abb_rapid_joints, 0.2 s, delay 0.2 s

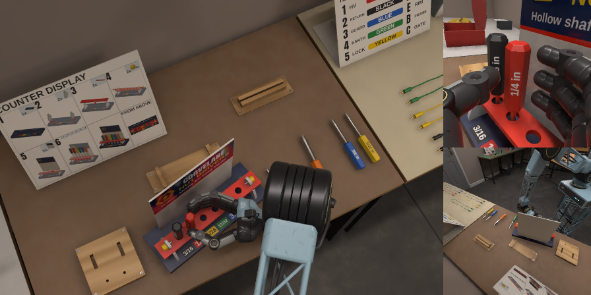R joints -8 62 -9 112 -103 -99 93, 532 271 946, -30 95 1, 95 30 2, 39, tips 0 -32 176, 30 30 178, 0 30 179, -30 30 178. Torso joints 558. Base. Camera 207 113 2275, 38 11 -92, 30 -95 1
MoveAbsJ [-8.2,62.2,-8.6,111.7,-102.6,-99.3,93.4], vmax, fine, tool0;
g_MoveTo 39.0;
Set_thumb [0.0,-32.3,176.2];
Set_index [30.3,30.3,178.4];
Set_middle [0.0,30.0,178.5];
Set_ring [-30.3,30.0,178.3];
Set_torso [558.2];
Set_base [0.0,0.0,0.0];

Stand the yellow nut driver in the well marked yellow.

MoveAbsJ [-5.1,61.1,-12.0,110.1,-106.5,-99.3,89.6], vmax, fine, tool0;
g_MoveTo 39.5;
Set_thumb [0.0,-33.0,176.1];
Set_index [30.3,30.4,178.4];
Set_middle [0.0,30.2,178.5];
Set_ring [-30.3,30.2,178.3];
Set_base [0.1,0.0,0.0];
